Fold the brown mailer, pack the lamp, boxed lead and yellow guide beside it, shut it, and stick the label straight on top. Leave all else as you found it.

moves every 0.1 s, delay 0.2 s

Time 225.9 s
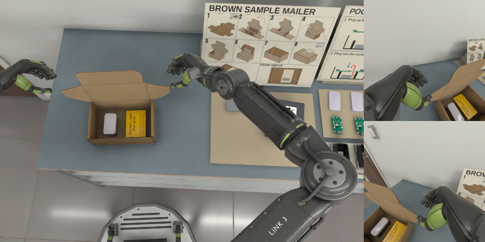C572 R497695348436576492488500599031t515524624i521570625m504570625r488570622l473573610e571639265 L407695345564577494492500400032t515477624i521430625m504430625r488430622l473428609e340672256

hold
R489508498 L506510497
R481518497 L514520496500499500500
R480521497499499500500 L516522497
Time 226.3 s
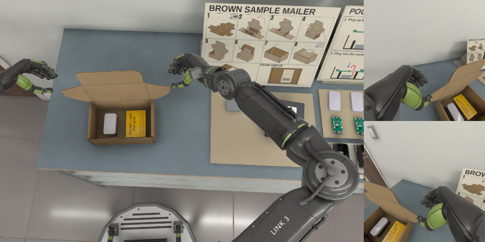C572 R496695348436576492488500599031t515524624i521570625m504570625r488570622l473573610e572639265 L407695345564577495492500400032t515477624i521430625m504430625r488430622l473428609e340672256

R483519497 L515518498
R487515497 L513514498
R490511497 L510510498
R494505497 L506505498
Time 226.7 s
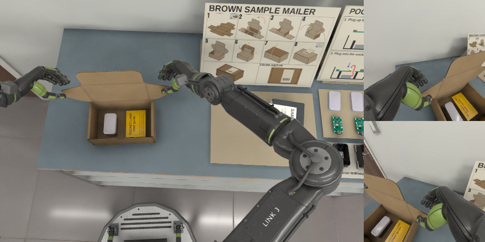C572 R488705347436576491487501599031t515524624i521570625m504570625r488570622l473573610e567640270 L414705345564577495492500400032t515477624i521430625m504430625r488430622l473428609e342676256

R498501498
hold
hold
hold
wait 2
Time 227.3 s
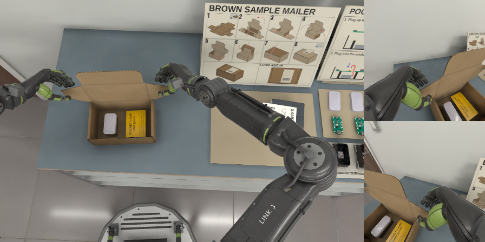C572 R486707346436576491487501599031t515524624i521570625m504570625r488570622l473573610e565640272 L416707344564577495493500400032t515477624i521430625m504430625r488430622l473428609e343677257

L501498499
hold
R501499499
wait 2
Rt500504500i500495500m500495500r500495500l500496500 Lt500496500i500504500m500504500r500505500l500505500
hold
Rt500504500i500494500m500495500r500494500l500495500 Li500504500m500504500r500505500l500505500
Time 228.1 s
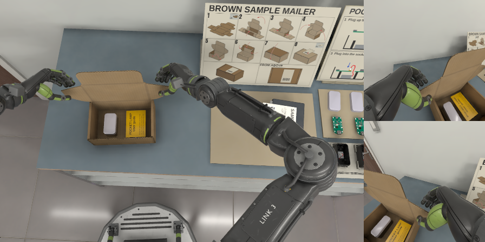C572 R486707346436576491487501599030t515524624i521570625m504570625r488570622l473572610e565640272 L416707344564577495492500400032t515476624i521430625m504430625r488430622l473428609e343677257

Rt500503500i500494500m500495500r500494500l500495500 Lt500497500i500504500m500504500r500505500l500505500
Rt500503500i500494500m500495500r500494500l500494500 Li500504500m500504500r500505500l500505500
Rt499503500i500494500m500495500r500494500l500494500 Lt500497500i500504500m500504500r500505500l500505500
Rt499504500i500494500m500495500r500494500l500494500 Lt500497500i500504500m500504500r500505500l500505500
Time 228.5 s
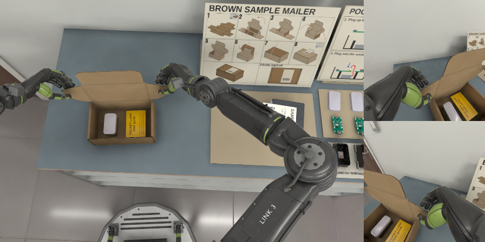C572 R486707346436576491487501599018t516529624i521562626m504563625r487562622l473566610e565640272 L416707344564577495492500400021t515472624i521436625m504436625r488437622l473435609e343677257

Rt500504500i500494500m500495500r500494500l500494500 Lt500497500i500504500m500504500r500505500l500505500
Rt500504500i500494500m500494500r500494500l500494499 Lt500497500i500504500m500504500r500506500l500505500
Rt500504500i500495499m500494499r500495500l500494499 Lt500497500i500504500m500504500r500506500l500505500
Rt500504500m500495499 Lt499496500i500505500m500504500r500505500l500505500
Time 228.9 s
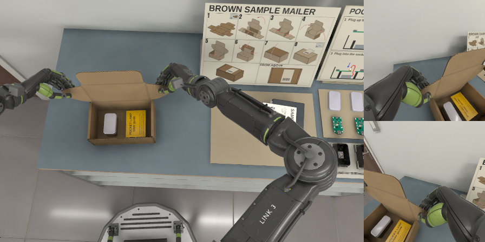C572 R486707346436576491487501599007t515534624i521555626m504556626r487555622l473558610e565640272 L416707344564577495493500400013t515469624i521441625m504441625r488443622l473441609e343677257

Rt500505500m500497500 Lt499496500i500505500m500505500
Rt500504499i499496499m501500500r500496500l500495500 Lt500502500i499505500m500505500
Rt501509497i499493498m501499499 Lt500501500i499501500m500502500r500502500l500502500
Rt502513495i499491497m500497498 Lt501496499i499502499m500499500
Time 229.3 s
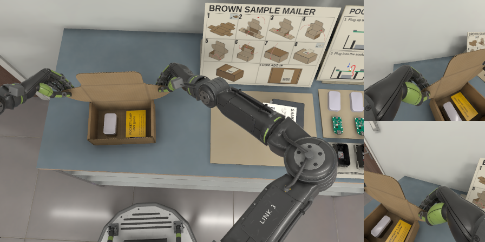C572 R486707346436576491487501599000t515536625i521552626m504551625r487551622l473553609e565640272 L416707344564577495493500400004t515465624i522446626m504446625r488449622l473447609e343677257

Rr501496498 Lt501490498i500504498m500500499
Rt501515495i499491497m500497499 Lt501486496i500507497m500501499
Rt501514495e502506499 Lm500502499
Re505513497 Lt501489496i499509497m500503499r501504498l500502500
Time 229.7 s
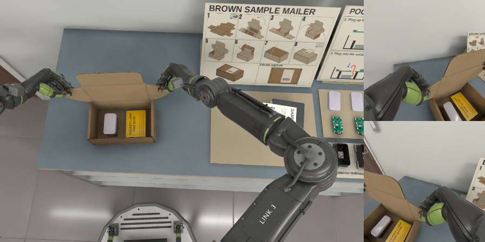C572 R486707346436576491487501599000t515537624i521551626m504551624r487548622l473549609e565640272 L416707344564577495493500400000t516462624i521447625m504447625r487450622l473448609e343677257

R500499498r500498499e506518496
Re506521496
Re505522497 Lr500502499
Re504523496 Lt501488496e502500501
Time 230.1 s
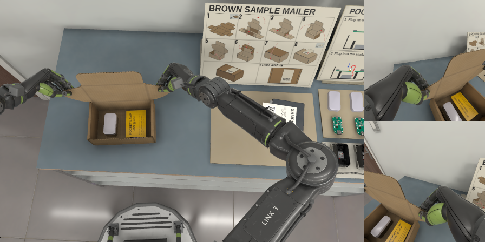C572 R486707346436576491487500599000t515537624i521550626m504550625r487548622l473549609e567645271 L416707344564577495493500400000t516462623i521448625m504448624r488451622l473450609e343678257

Re503523496
Re501523497
Re500524497
Re499523497
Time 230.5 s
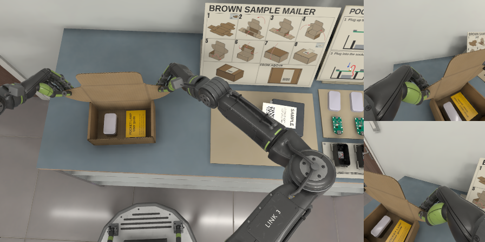C572 R486707346436576491487501599000t515537624i521550626m504550625r487548622l473549609e569654269 L416707344564577495493500400000t515462624i521448625m504449624r487451622l473450609e343678257

R500500498e498525496
Re496525497
R500500499500500499500e495524497
R500500499e494524497
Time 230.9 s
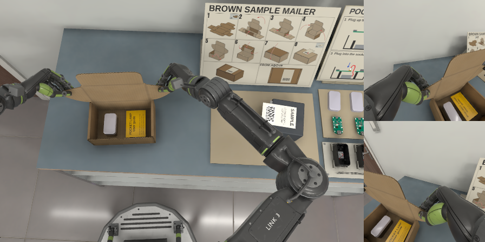C572 R486707346436576491487500599000t515537624i521550626m504550625r487548622l473549609e569665267 L416707344564577495492500400000t515462624i521448625m504448624r487451622l473450609e343678257

Re493525497
Re491525497
Re489526497
Re487526497
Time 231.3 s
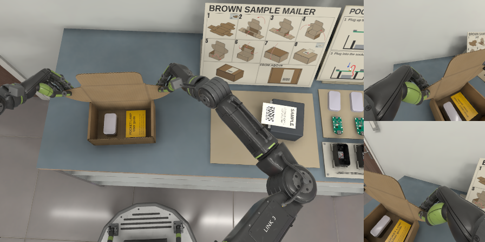C572 R486707346436577491487500599000t515537624i521550626m504550625r487548622l473549609e567675265 L416707344564577495492500400000t515462624i521448625m504448624r487451622l473450609e343678257

R499500498e485526497
Re483525498
Rt500515495r501497499e481525498
Re479525499
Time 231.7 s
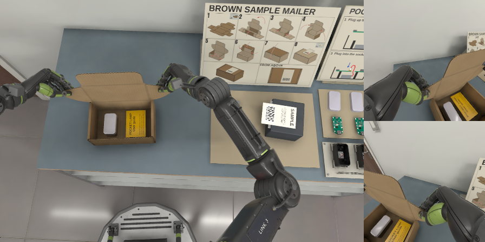C572 R486706346436577492487500599000t515537624i521550626m504550625r487548622l473549609e562687264 L416707344564577495492500400000t515462624i521448625m504448624r487451622l473450609e343677257

R499501497500502500500e484519497 L500499497500498500500
R499501494500506500500e494511495 L501499495500494500500
R499501491500510500500 L501499493500490500500
R498501489500513500500 L502499489499487500500
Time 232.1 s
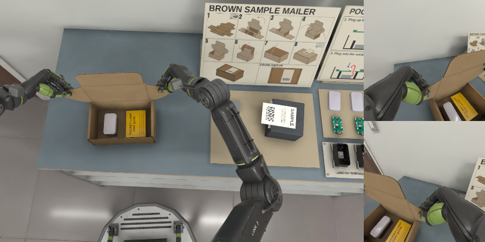C572 R486706346436576494490500599000t515537624i521550626m504550625r487548622l473549609e555697262 L416707344564577497495500400000t515462624i521448625m504448624r487451622l473450609e343678257

R497501488499515499500 L504499488500485500500
R495501488499515500500 L505499489500485500500e498503495
R493500488500515500500 L506500489500485500500e501505498
R491500488500515500500 L508499490500484500500e504509500
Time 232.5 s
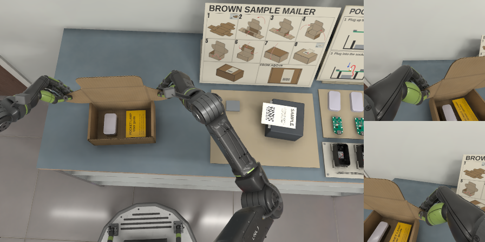C572 R486707342436577507511500599000t515537624i521550625m504550625r487549623l473549609e556700258 L416707340563577510515500401000t515462624i521448625m504448624r487450622l473450609e340678253

R490500488500515500500 L510499490500484499500
R488500489500515501500 L512499490500485499500
R486500489500515501500 L513499491499484499500
R485500490500516500500 L514499492499484500500
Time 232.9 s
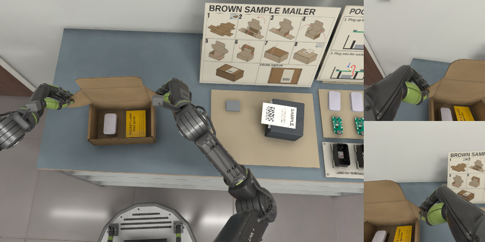C572 R485707339440577522535500594000t514537624i521551626m504550625r487548622l473549609e553705255 L418707337559577525539500408000t514462623i520448625m504448624r487450622l473450609e341681252

R484500491500516500500 L515499493500484500500
R483501492500516500500t500514495m500499500 L516499493500484500500
R482501493500516500500 L516499494500483500500
R482501494500515500500t498514495m500498499 L516500496500483500500t500489497i500510496e530512520
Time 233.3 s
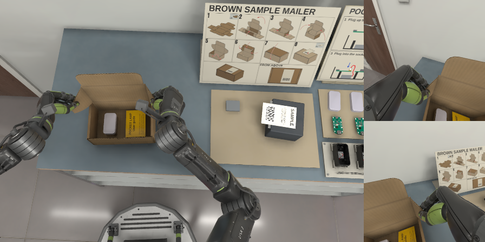C572 R482706336448577537558500581000t516537624i521552626m504549624r488545621l473549609e543710255 L422707334551577539561500421000t516462624i520446626m504449624r488453621l473450609e348687256

R482501496500515500500 L516500497499484500500
R482501497500515500500 L516500498499484500500
R484503493501511500500 L513502495501489500500t498490496
R488506487503504500500e494504496 L509505489503496500500
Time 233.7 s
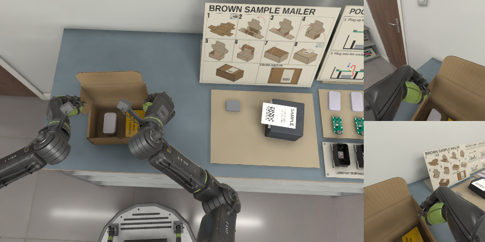C572 R477706335460577550578500563000t517537624i521554627m504548624r488545621l473549609e530713258 L426706333538577552580500440000t517462624i521444626m504450624r488453621l473450609e360693263

R491509484504498500500t495513495 L506508485503500500500
R493511484504497500500 L505510484503502500500
R493513485504497501500 L505511485504502500500
R493514486504497501500 L505513486504502501500t496489496
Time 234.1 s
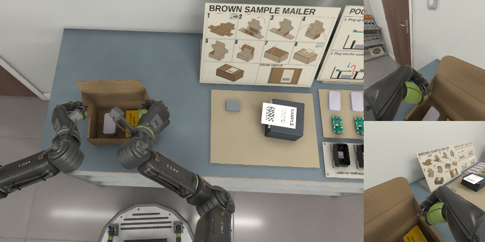C572 R476708330465574557583497556000t517536625i521554627m504547623r488545621l473549609e526716257 L428708329534574559585502448001t518463624i521444626m504450624r488453621l473450609e366697264

R493515487503496500500 L505514487503502501500e496505492
R493515488503496500500 L504514489503502500500
R493515489503497500500 L504515490503502500500
R493517490503497500500t495514495 L504516490503502501500
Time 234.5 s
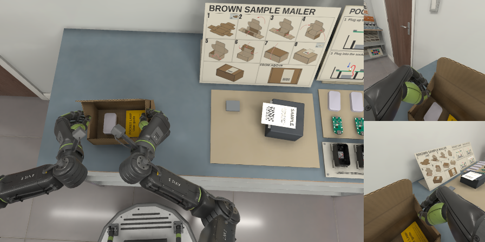C572 R476713325464570562583493556000t517536625i521555627m504547623r488545621l473549609e530719249 L428713323533569564585507448001t517463624i521444626m504450624r488453621l473450609e364700260

R493518491503497500500 L504517492503502501500
R494518492504497500500e510502488 L504518493503502500500
R494515494 L504514495
hold
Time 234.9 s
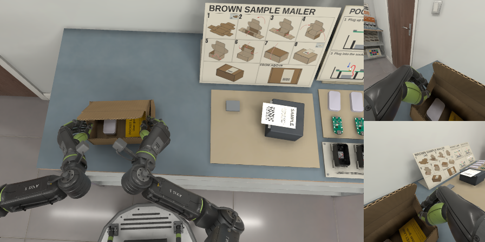C572 R476719321464565567583489555001t516536625i521555627m504547623r488545621l473549609e533721242 L428719320533565569585510449002t516464624i521444626m504450624r488453621l473450609e362703255

L504503500499502501500
hold
hold
L502501500t498490497i499509497
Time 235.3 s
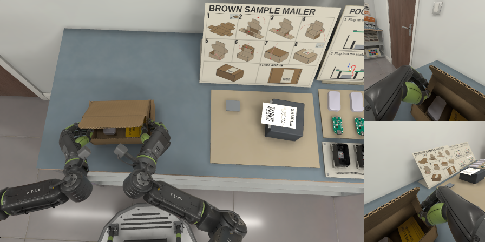C572 R476721320464564568583488555001t516535625i521555627m504547623r488545621l473549609e535721240 L429721319533564570585511449002t516464624i521444626m504450624r488453621l473450609e362704253

Lt499497499i500503499
Rt495515494 L501500500t500501500i500499500m500499500r500499500l500499500
L501500499t500503500i500497500m500496500r500496500l500496500
L501500498t500505500i500495500m500494501r500494500l499495500
R494501500500497500500 L500498496t499512499i500488498m500486501r500482501l500482500
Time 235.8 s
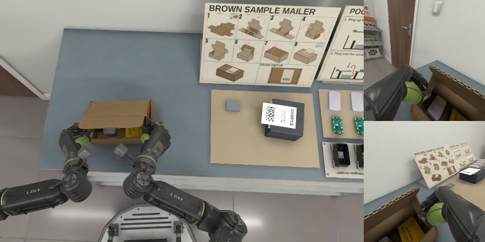C572 R476721320464564568583488555001t516535625i521555627m504547623r488545621l473549609e535721240 L428721318534564569585511448004t516465625i521443627m504450624r488452621l473450609e361704253

L496493488499502500500t499507500i500489498m500487501r500484501l500484500
L491488482498505501500i500492498r500488500e482490494
L484488486495513503500i500498499m500496501l500495500e464475490
L477491495492522504500i500503501r500498500e449458483
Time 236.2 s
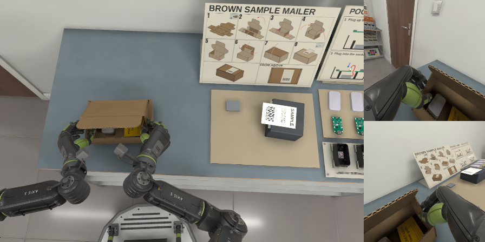C572 R475721320464564568583488555000t515535624i521554627m504548623r488545621l473549609e535721240 L428720316535564568584511447026t516474624i521430625m504437624r488437622l473435610e360704252

R495501499499498500500 L472493502490526505500t500499500i500504501
L471493506490526505500
L475492509490526504500i500502500
L481492511491526504500
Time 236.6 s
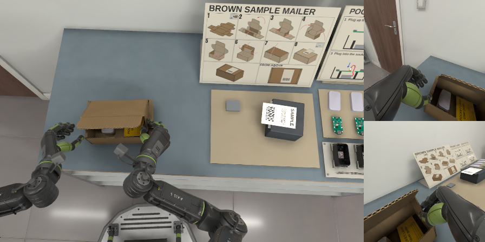C572 R475721320464564568583489555000t515536624i521554627m504548623r488545621l473549609e535722240 L419716312547573549565508424027t515474625i521431625m504433625r488432621l473430609e341688245

L488491512495526506500
L495491512499526508500
L501492512501526509500
L504492514502526510500
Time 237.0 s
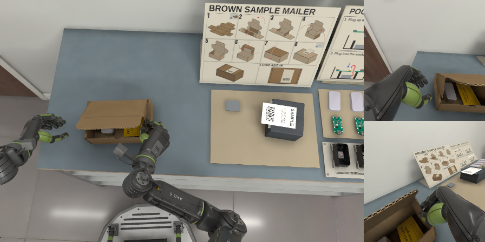C572 R475721320464564568583489555000t515536624i521554627m504548623r488545621l473549609e535722240 L411714316555582518530501405026t515474625i521433625m504433625r488432621l473430609e330670238

L508491514503527510500
L510491514503527509500e509489524
L511491515502526509500e512491527
L512491515502526510500
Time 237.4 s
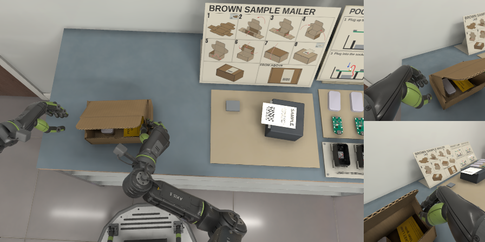C572 R475721320464564568583489555000t515536624i521554627m504548623r488545621l473549609e534722240 L412711321546589500490505401026t515474625i521433625m504433625r488432621l473430609e332665244

L513493513502527510500
L514493513503527509500
L518494513504526509500
L524496513505526508500
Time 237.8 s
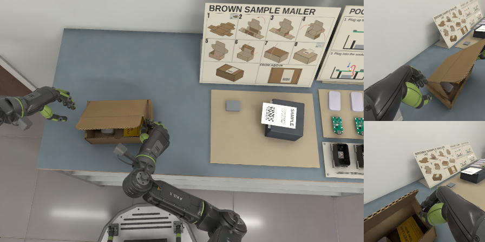C572 R475721320464564568583489555000t514535624i521554627m504548623r488545621l473549609e534722240 L416708327530595487451504413026t515474625i521433625m504433625r488432621l473430609e338663257

L533500512507526507500
L541504511509525506500
L544506510510525505500
Rt497515495m500501500 L544507509510525505500e541501527
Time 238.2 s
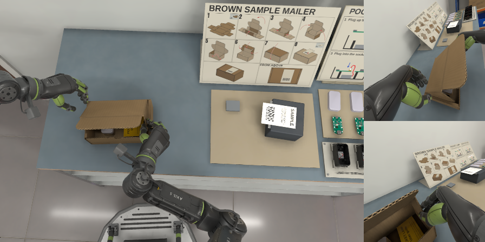C572 R475721320464564568583489555000t514535624i521554627m504547623r488545621l473549609e534722240 L426707333513598486420501440026t515474625i521433625m504433625r488432621l473430609e351663271

L539510506508522504500
L532512502507517504500
L523515496504510502500
L513514493
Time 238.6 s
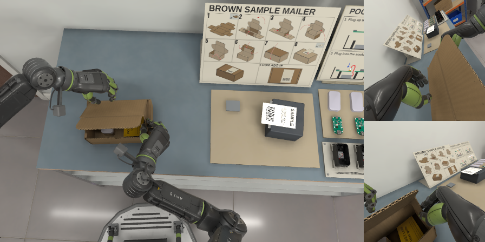C572 R475721320463564568583489555001t514535625i521554627m504548623r488545621l473549609e534722240 L445711338502600496404501473026t515474625i521433625m504433625r488432621l473430609e368665282

L505509495
hold
hold
hold
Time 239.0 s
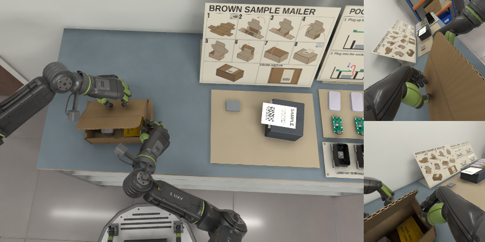C572 R475721320463564567582489555001t514535625i521554627m504548623r488545621l473549609e534722240 L452717337500600500402500482026t515474625i521433625m504433625r488432621l473430609e373668283

R498500499t498508498i500494498
Rt500501500i500501500
R499499498t500498500i500503501m500502500r500502500l500502500
R499499497t500497499i500508501m500505500r500505500l499504500
R499498497t499491499i500515499m500513501r499520503l499512500
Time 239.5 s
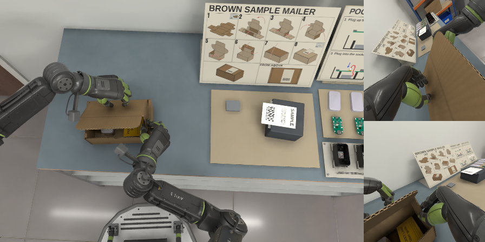C572 R475721320463564567582489556003t515533625i521553626m504548623r488545621l473549609e535721240 L452717337500600500402500482026t515474625i521433625m504433625r488432621l473430609e373668283

R499497496t499481499i500523497m500521502r499524502l499522501
R499497496t500488500i499512497r500517500
R500496494t500496500i500507499m500511501r501508498 L500500498
R502491484r500505499l501506499 L499500498
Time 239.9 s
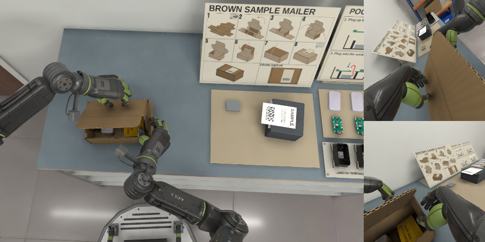C572 R475721319462565567582489557034t514520624i521571625m504566625r487566623l472566610e535721240 L452717337500600500402500482026t515473625i521433625m504433625r488432621l473430609e373668283

R505486477500499500500t500503500 L497501498
R512487482496492498500i500499500m500501500e523492498 L496501497t501501500
R519489492493484496500l500501500e541482503 L496502497
R526491501490479496500e553471505 L497502497t502503500
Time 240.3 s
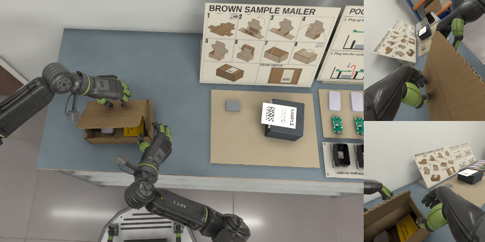C572 R477717312461565565580489559038t515520624i521574625m504573625r487573622l473575609e537722237 L451717336500600500402500482024t514472624i521433625m504433625r488432621l473430609e373668283

R529493507489476495500e558461506 L497503497
R529494509489475495500e558452505 L498505495t502504500
R526493507489477494500 L498508492i500501500
R510491499492481490500 L498510491t502504501i500501500
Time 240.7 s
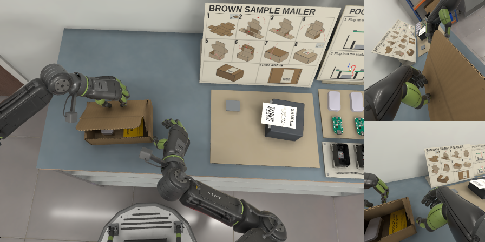C572 R488715312449577539556495583037t515521624i521573625m504573625r487573622l473576609e558710238 L450718336500600500402500481025t514472624i521432626m504433625r488432621l473430609e371668282

R491491490496485487500 L498511491
R482492486498488485500 L498511493500500500500
R482492486498488484500 L498511494
R482492486498488484500 L498510495t502504501
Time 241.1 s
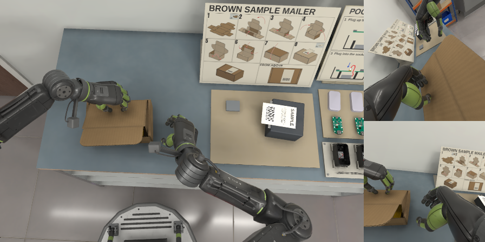C572 R490712310455588517531497595037t515521624i521573625m504573625r487573622l473576609e570696243 L450721333500600500402500482026t514473624i521432626m504433625r488432621l473430609e370670281

R481494486498488484500 L499510495
R470501484499490485500 L499509496
R459509483500493486500 L498509497
R454512482501494486500e446510531 L498509497
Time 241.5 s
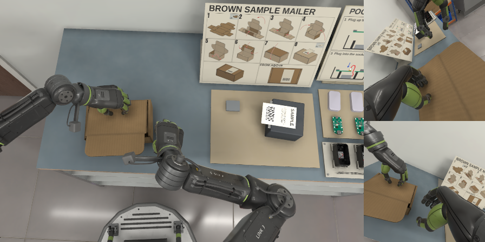C572 R482710304475597509512494599037t515521624i521573625m504573625r487573622l473576609e561696256 L450725332500600500402500481026t515474624i521433626m504433625r488432621l473430609e369672280

R454513482501494486500e445506527 L498509497
R457513484501495489500e449506519 L499506498
R460514486501497493500e457501516
R466515490500498496500e466499510 Lt501503502
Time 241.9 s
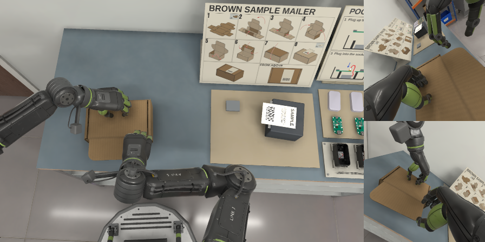C572 R463716296495600508501492600037t515521624i521573625m504573625r487573622l473576609e539701269 L450728332501600500402501481026t516474624i521433626m504433625r488432621l473430609e369674280

R472514493500499499500e474503503
R483509496 Lt501503501
hold
R500499499
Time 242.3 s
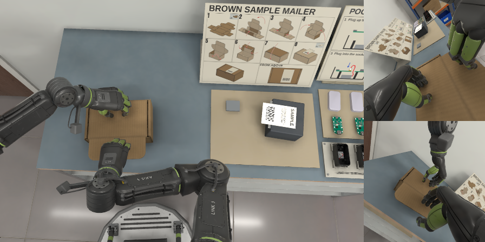C572 R449723292500600509498491600037t515521624i521573625m504573625r487573622l473576609e523702274 L450728332501600500402501481026t516474625i521433626m504433625r488432621l473430609e370674280

hold
R501500499
R502509499 Lt500503500
R503517498500499500500
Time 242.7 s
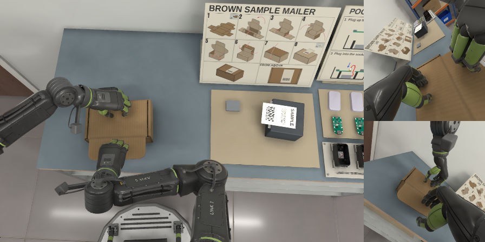C572 R449723292500600509498491600037t515521624i521573625m504573625r487573622l473576609e521702273 L450728332500600500402500481026t516474625i521433626m504433625r488432621l473430609e370674280

R502516497501499500500
R501512498503500500500
R500512499503500500500 Lt499503501i500499500
R501513500503500500500
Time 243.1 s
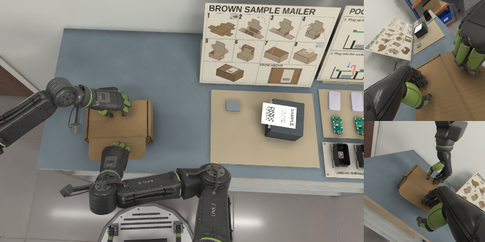C572 R450729292500599510498490599037t515521624i521573625m504573625r487573622l473576609e524704271 L450728332500600500402500481026t516474624i521433625m504433625r488432621l473430609e370674280

R501513501503500500500
R501513503503500500500
R500512504504500500500
R501508502503500499500
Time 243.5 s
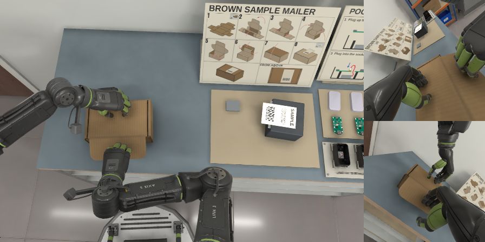C572 R449734293499599516498484599037t515521624i521573625m504573625r487573622l473576609e525706269 L450728331500600500402500481026t515474624i521432625m504433625r488432621l473430609e370674280

R501496489e498499501
R501485473501500500500i500501501e492501500 L499504499
R496484464503499503500 L499495501
R492488464505498505500e489522477 L499486504500501500500e501491504
